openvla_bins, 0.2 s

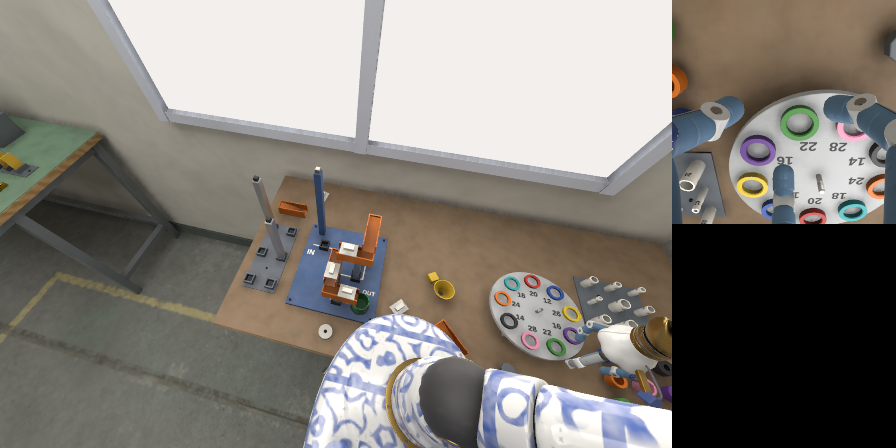R 583 309 626, 0 57 82, -73 -56 39, 66, tips 0 -41 146, 35 20 147, -36 20 147. Base. Camera 814, 0 -57 -82

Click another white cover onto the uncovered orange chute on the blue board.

128 128 128 128 128 128 118 128 128 128 128 128 128 128 128 128 127 142 128
